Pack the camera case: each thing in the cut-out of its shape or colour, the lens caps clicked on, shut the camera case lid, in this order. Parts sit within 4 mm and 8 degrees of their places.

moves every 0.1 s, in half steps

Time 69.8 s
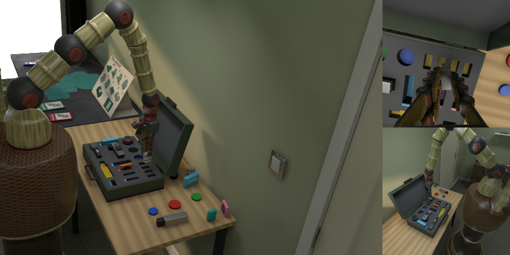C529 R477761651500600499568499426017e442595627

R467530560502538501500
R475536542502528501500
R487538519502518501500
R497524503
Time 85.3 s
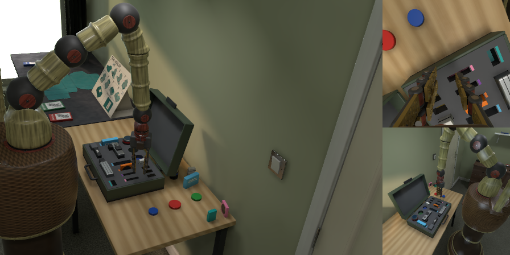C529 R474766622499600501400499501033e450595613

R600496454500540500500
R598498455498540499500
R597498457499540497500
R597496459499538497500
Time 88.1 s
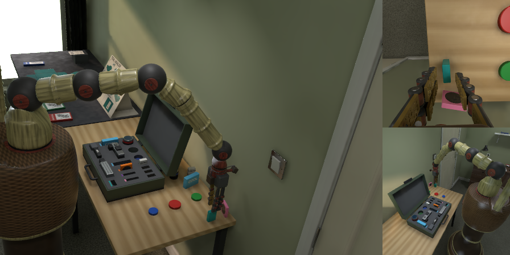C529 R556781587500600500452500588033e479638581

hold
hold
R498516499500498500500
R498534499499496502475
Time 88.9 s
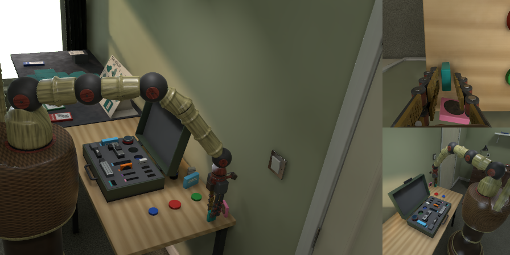C529 R556790587499600500450500586023e480646581

R496494499
hold
hold
hold
hold
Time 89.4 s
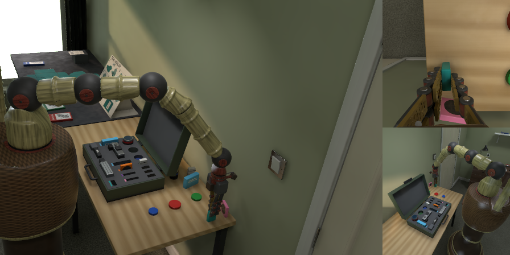C529 R556789587500600500450500586015e480646581

R489482502500498500500
R477470507500494500500
R449462514500486500500
R416464522500476500500
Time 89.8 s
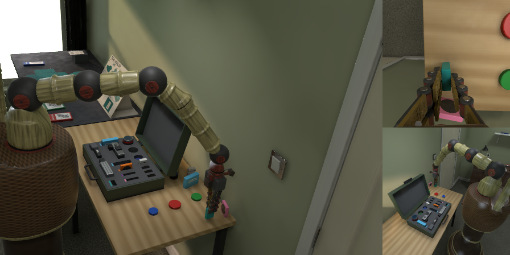C529 R552785588500600500446500584015e479638582

R395466527500468500500
R390468530499464502500
R393474529499460502500
R396476526499460502500
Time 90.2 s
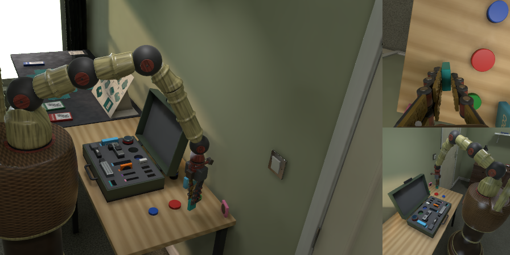C529 R531779594501600499427501568015e473621587

R400478525501460503500
R404478526501460503500
R405480524499458502500
R407478525499458502500
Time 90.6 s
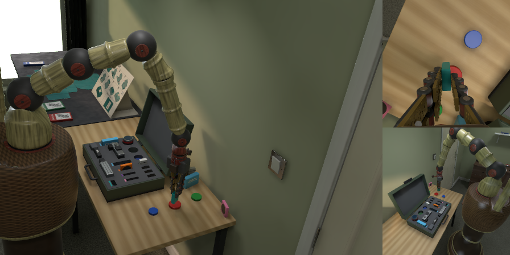C529 R511776599500600500410501544015e467610591

R407480523499460502500
R409480524499460502500
R409482524499460502500
R409482526501460503500
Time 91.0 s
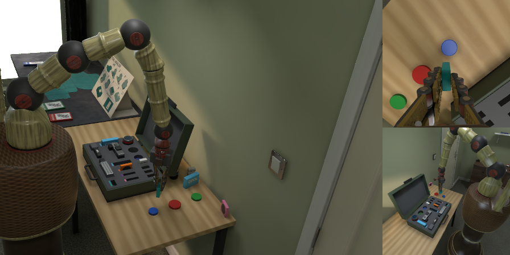C529 R493772604500600499401500517015e461603596

R407482525502460501500
R405482524500460500500
R400482525500460500500
R398482526499460502500
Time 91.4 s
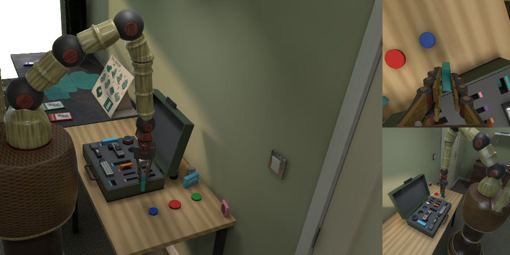C529 R477769608501600500400501492015e454597602

R398484526501462503500
R398486526499464502500
R398492526499466502500
R399498524500470500500
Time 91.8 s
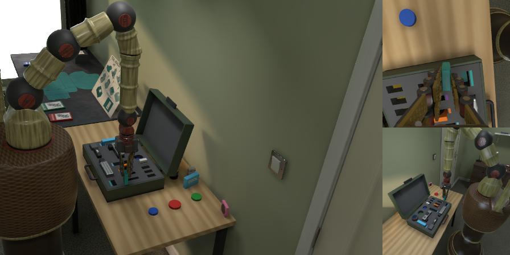C529 R454767615500600500407500463015e446593611

R422510518500478500500
R452518511500488500500
R482516504501494503500
Re516510514
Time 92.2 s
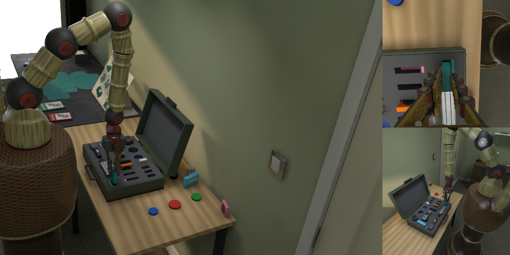C529 R442770618500600499412500453015e444596619

hold
hold
hold
hold
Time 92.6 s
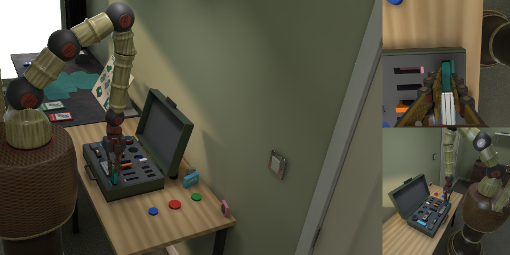C529 R443770618499600500412499453015e445596619

hold
R501498496
R502498494
hold
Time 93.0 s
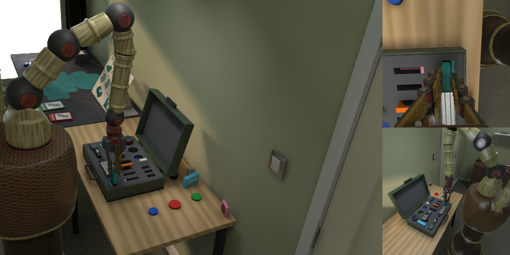C529 R443770618499600500412499453015e445596619

hold
hold
hold
R498502499499500497500
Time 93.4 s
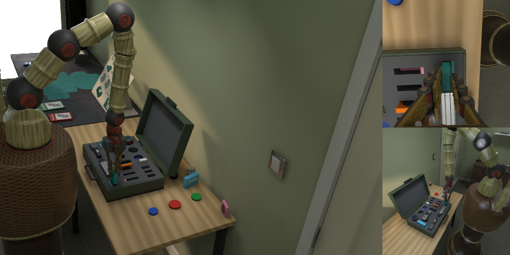C529 R443770617499600500412499453015e445596618

R498506499
R496508499
R498508499
R499508497
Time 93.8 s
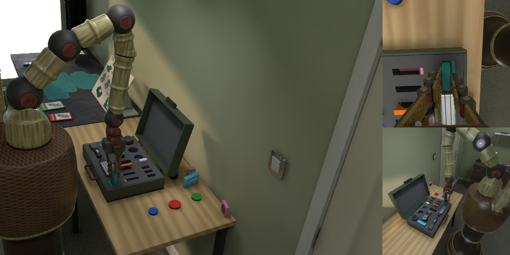C529 R443772618501600499412500453015e445598620

R499508497
R499508496
R499510497
R499510497
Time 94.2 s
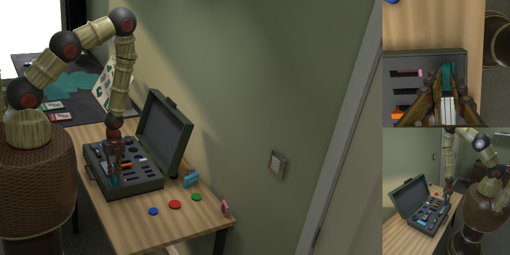C529 R442774618500600499412500453015e447600621

R499508497
R501508498
R499508497
R499508497
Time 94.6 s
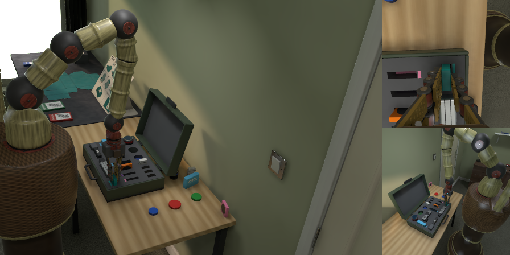C529 R442777618500600499412500453015e448603622

R499508497
R499508497
R499508497500500500510
R498506499500500500509
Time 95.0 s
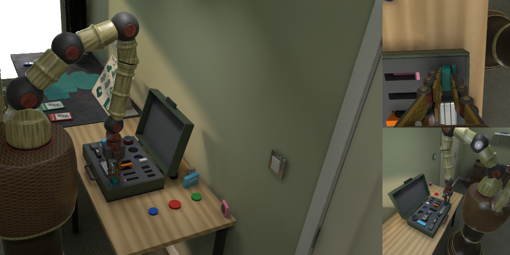C529 R442779618500600499412500453015e449605622

Re513508506
R499502497
hold
R501498498
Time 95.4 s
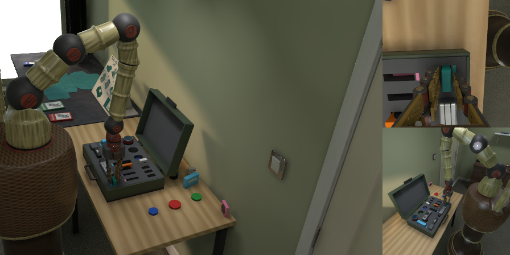C529 R443780618500600499412500453024e450606623

hold
hold
hold
hold
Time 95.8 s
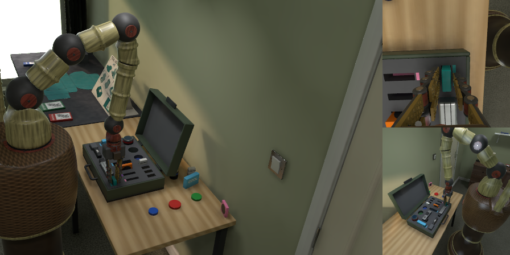C529 R442779618500600499412500453024e450606623

R499478497
R501460498502500501507
R516454495
R537464492500502500500
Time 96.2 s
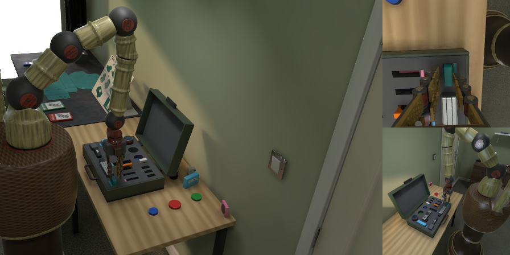C529 R443774618500600500412500453025e448600620

R568474487500504500500
R590484484500504500500
R579492487
R549496492500502500500
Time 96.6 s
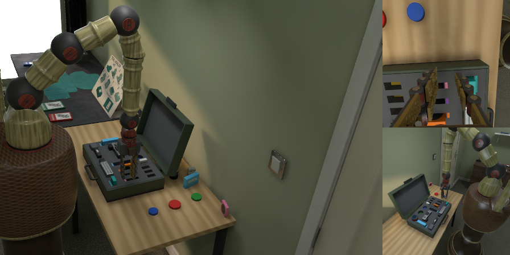C529 R460770615500600500411500455031e450596611

R529496495
R525496494
R523498493
R526500492500502500500
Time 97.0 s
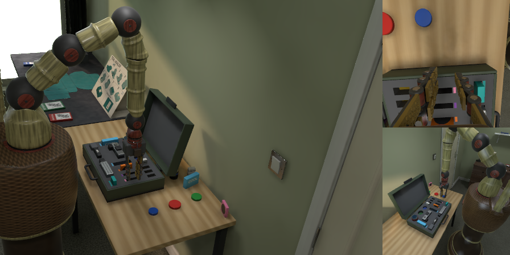C529 R466770614500600500410500456031e452597609

R530498491
R550498490500502500500
R581500486501504498500
R605500483501506498500
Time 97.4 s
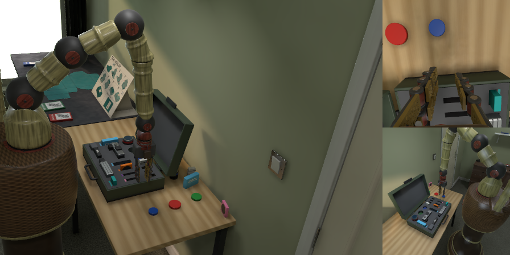C529 R479771612500600500409500458031e455598605

R613502480500506500500
R613502480500506500500
R612504482500506500500
R610504483499506497500
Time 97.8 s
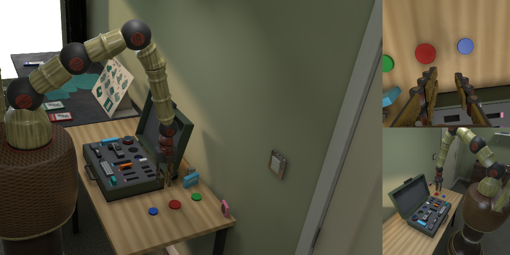C529 R502772608499600500408499462031e462604598

R610502483499508497500
R608502482501508498500
R610502483501506498500
R610504483501506498500
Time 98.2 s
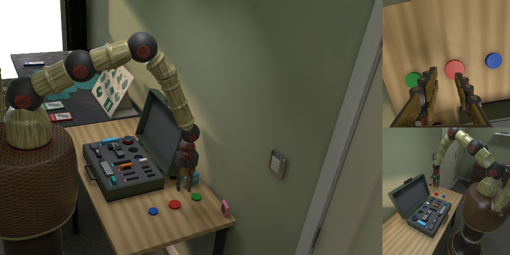C529 R525774604499600500406499466031e469613593

R610504483499506497500
R610504483499506497500
R610504483501504498500
R610506483501504498500
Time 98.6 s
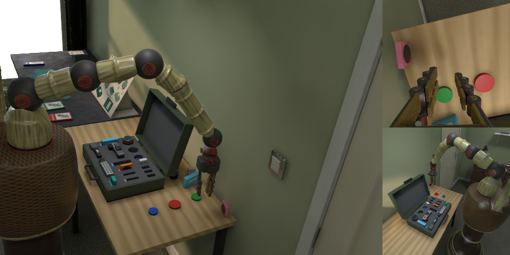C529 R545775601499600500405499470031e475627590

R608506482501506498500
R603508485
R596508486499504496500
R569512490
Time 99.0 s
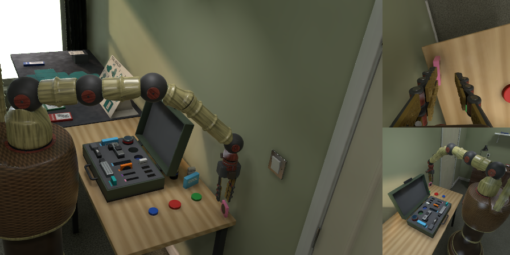C529 R569778597499600500404499473031e480648587

R538514494
R513512498
hold
R498496499501500498500
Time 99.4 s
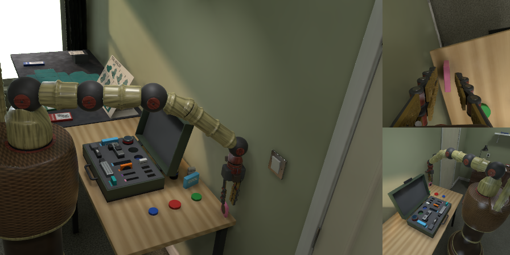C529 R573780596500600500404500473031e481658586

hold
hold
hold
hold
R491496501
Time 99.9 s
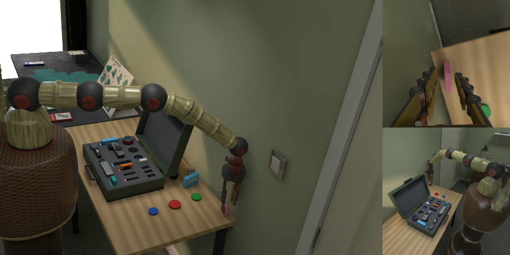C529 R573780596500600500404500473031e481658586

R490494503
hold
hold
hold
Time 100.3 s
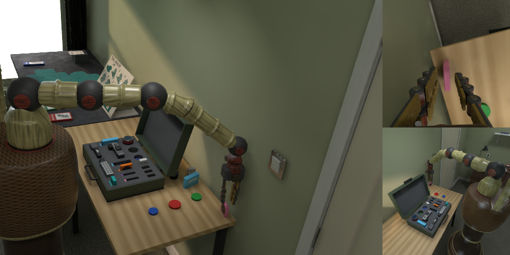C529 R572780597500600500404500473031e481657586

R494516500500498500500
R493534502500498500476
R491544501
R497532503
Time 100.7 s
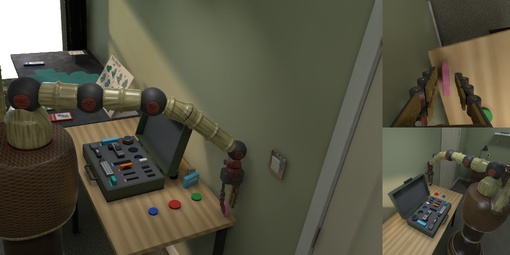C529 R572786597499600500404499472031e481664586

R496516501
hold
hold
hold
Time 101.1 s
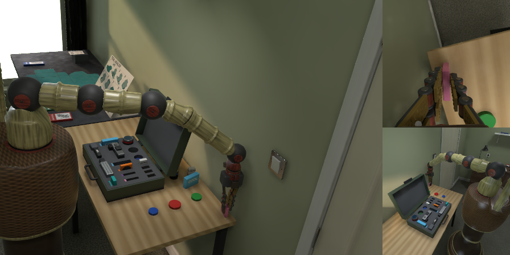C529 R572789597500600500404500472013e481666586

hold
hold
hold
R489482502500496500500
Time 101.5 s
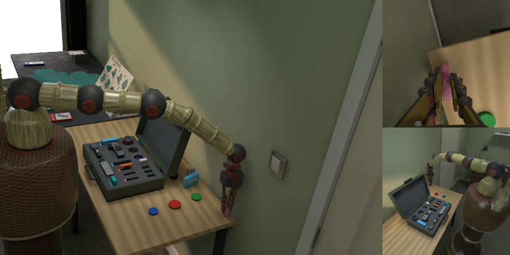C529 R572789597500600500404500472012e481666586

R477470505500492500500
R451462513500484500500
R425464521500474500500
R408468528500466500500
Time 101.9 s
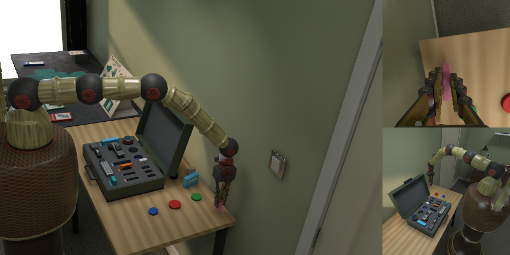C529 R564784599500600500407500462012e480649588

R405470529499462502500
R409476526499462502500
R416478524499462502500
R420478523499462502500
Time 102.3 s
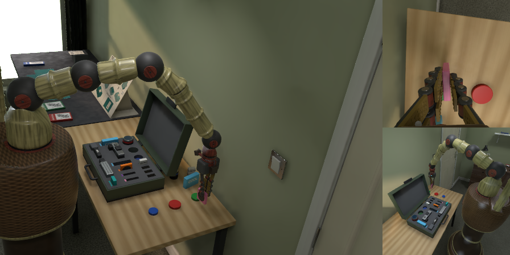C529 R546779605501600500421501439012e475631592

R423480522499462502500
R425480521499462502500
R427482521499460502500
R427482521499460502500
